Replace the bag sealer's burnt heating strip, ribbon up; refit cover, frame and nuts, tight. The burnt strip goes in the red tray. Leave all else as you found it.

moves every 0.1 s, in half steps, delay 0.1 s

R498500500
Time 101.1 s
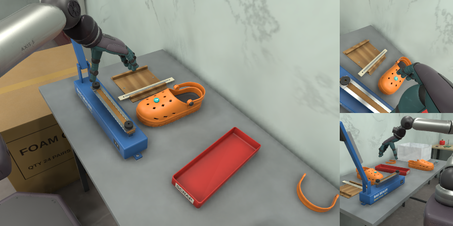C544 R469611399500600500573500569096t515488623i521606624m504606625r487607622l472604602e418566296

Rt507504501i500503499m500501500
Rt537527501i501509496m500509499r500504499
Rt558557487i503525486m500522495r499513495l497504497
Rt549581467i505530479m500538483r497528485l494509493
Rt509586453i504527478m500535479r496531480l490516486
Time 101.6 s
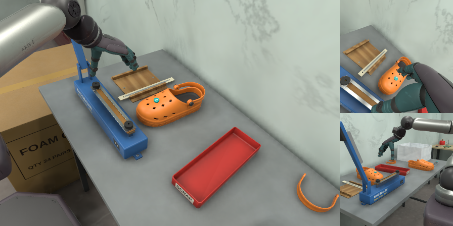C544 R469612399500600500573500569088t553513623i522615620m504617624r487612620l471605602e418566296

Rt485560464i503516485r496521484l491516485
Rt481531481i501505495l494508492
Rt492509495i499499501m501500500
Rt496494505i493474520m500478515r500489509l499499501
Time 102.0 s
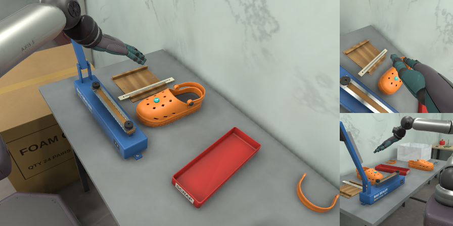C544 R469612399500600500573500569032t563599577i526641600m504652604r483642601l462619590e418566296

Rt491478512i491442527m500424517r502450521l502476513
Rt480465510i493421519m501400482r506410500l511437507
Rt466458500i498435505m502423454r507415460l515425477
Rt466458497i500467498m502469456r505452447l511450456
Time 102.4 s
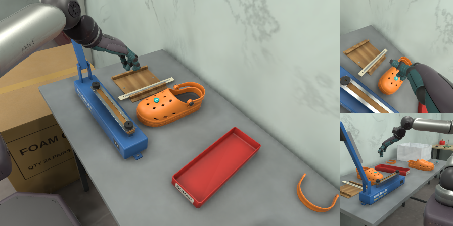C544 R469612399500600500573500569000t557589586i517585628m504575619r485588620l466589605e418566296

Rt469457495i500488498l507484466
Rt472459493i499494499l503499487
Rt474459491i499494499r500500497l501500495
R494504509m500500499
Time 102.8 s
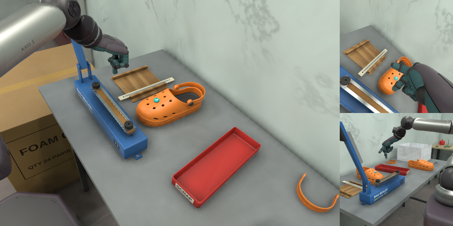C544 R469612399500600500573500569000t552587590i515560628m506544575r490540568l478538563e418566296

R486514524500504500500t485455484i498496499
R473532550500506500500t488467494i499495498
R459548576500510500500t494489500i499495498
R450562595500512500500t497496499e512442589
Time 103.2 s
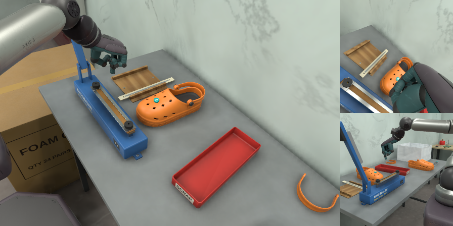C544 R467613401500600500573500568000t528550582i516555626m506544574r490540567l477538560e418564298

R445568602500514500500t498498499i499496499e511438607
R450580591500512498500t498499499i500497499e513448608
R462594571500510498500e516460602
R474598544t499500500i499500500
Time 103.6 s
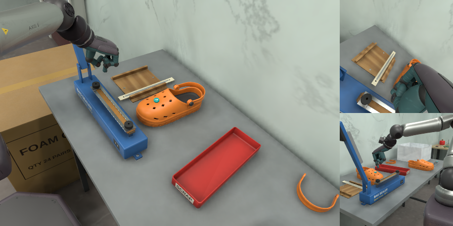C544 R459625419500600499578501562000t523544580i517548624m506544574r490540567l478538560e420554315

R486584522
R495558507t499501500i500501500
hold
hold
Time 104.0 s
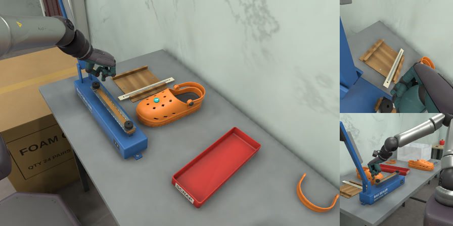C544 R456639424500600499580500560000t522544580i517548625m506544574r490540566l478538560e423551326

Ri500498500
hold
R498498498
R500500490i500501500
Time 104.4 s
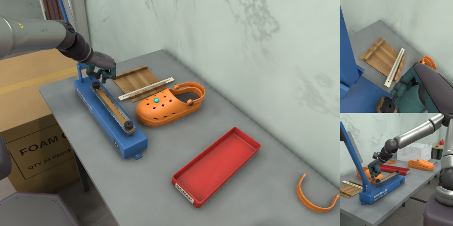C544 R456641425500600500580500560000t521544580i517547624m506544574r490540566l478538560e423551327

R502500464
R500500441502500500500
R489500443i500499500e468500448
R482498465
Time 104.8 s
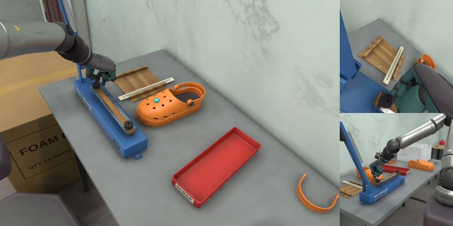C544 R456642420500600500580500560000t521544580i517548624m506544574r490540566l478538560e421551323

R488498496i500499500
R501498516i500501500
R499500528
R489500533
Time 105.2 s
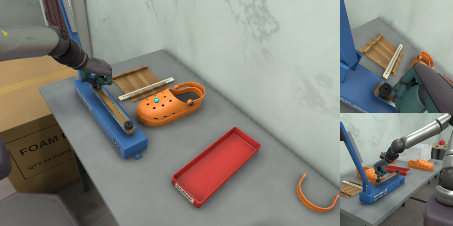C544 R454641416500600501580500560000t521544580i517547624m506544574r490540566l478538560e418550320

R474498532
R465498531i500501500
R458500523e498490524
R454502511i501496499e492490513
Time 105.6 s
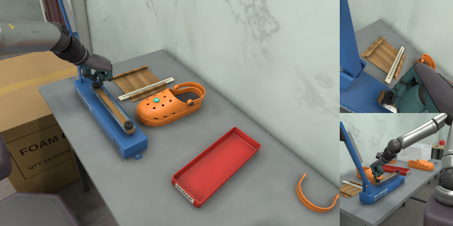C544 R453641422500600500580500560000t521544580i517552626m506544574r490540566l478538560e420549325

R461500491
R471500477
R491498470
R506500466
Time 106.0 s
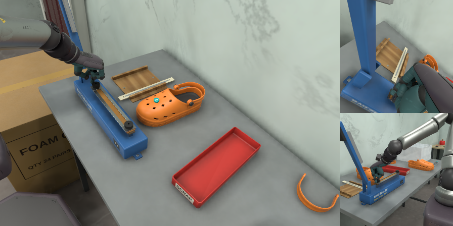C544 R446641423500600500580500560000t521544580i518548625m506544574r490540566l478538560e417547326

R520498467
R532498467
R541498474
R545500487i498506502e519518485
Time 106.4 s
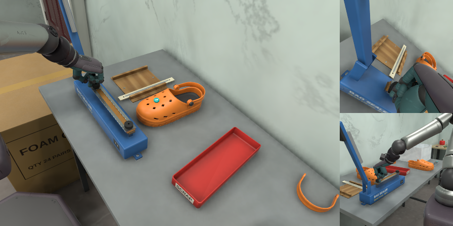C544 R447641417500600500580500560000t521544580i518542622m506544574r490540566l478538560e415548321

R542500505i498506502e526516500
R531500521i498507502
R509500532i499505502
R490498533i498506502
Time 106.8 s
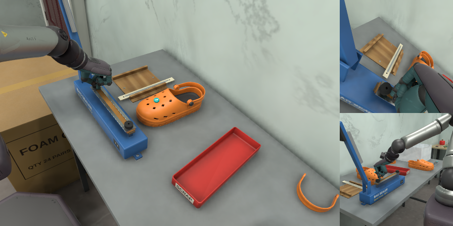C544 R454641417500600500580500560000t521544580i518545624m506544574r490540566l478538560e419551319

R475498530i498506502
R467498529
R460498522
R458498511i500496499e491490515
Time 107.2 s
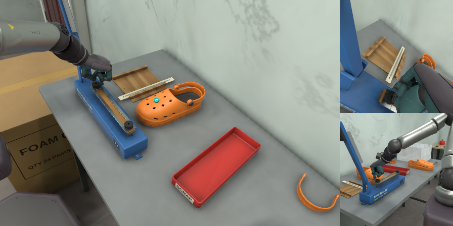C544 R452641422500600500580500560000t521544580i516555626m506544574r490540566l478538560e420549325

R463498494i500495499
R473500477i500495498
R491500468i500496499
R508500467i500501500
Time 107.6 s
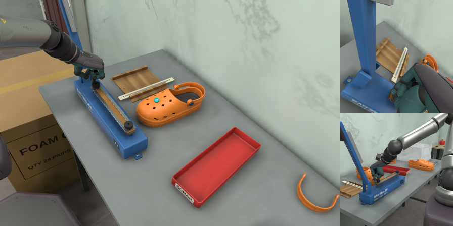C544 R446641423500600500580500560000t521544580i517551625m506544574r490540566l478538560e418548326

R522500465
R532498467i500501501
R541498474i499505502
R545500485
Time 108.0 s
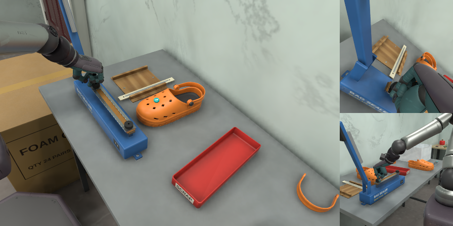C544 R447641418500600501580500560000t521544580i518542622m506544574r490540566l478538560e416548321

R542500505i498509503
R531500521i498510504e528512515
R509500532i498509503
R490498533i498507502
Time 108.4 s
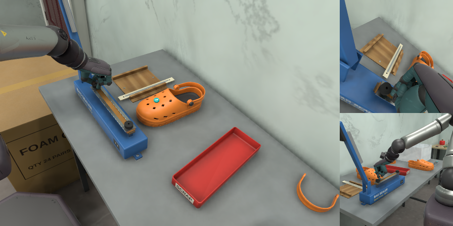C544 R454641417500600500580500560000t521544580i517548624m506544574r490540566l478538560e419551320

R477498529i500499500
R469498525
R465498518
R460498510i501493498
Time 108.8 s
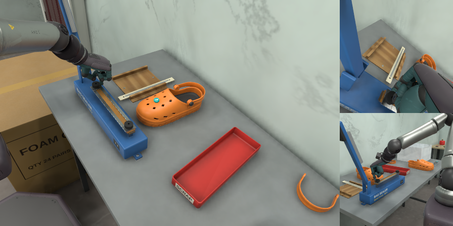C544 R452641422500600500580500560000t521544580i516555626m506544574r490540566l478538560e420550325

R461498493i501492497
R471500479i501494498e485496483
R491500470i501495498
R508500467i500500501
